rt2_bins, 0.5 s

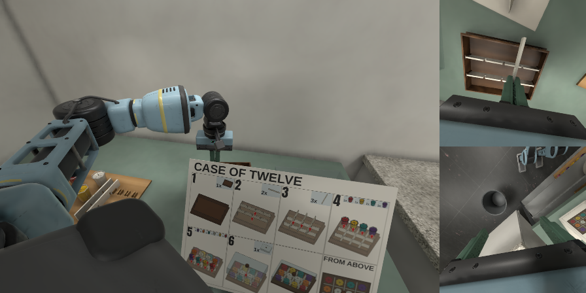R 330 -303 189, 0 1 -100, 0 100 1, 110. L 500 390 121, 0 0 -100, -63 77 0, 3. Base. Head 42 35. Camera 156 59 527, 61 55 -57, 67 -74 0

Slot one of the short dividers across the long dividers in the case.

0 128 128 128 128 128 128 0 178 92 122 128 129 135 255 128 128 128 128 128
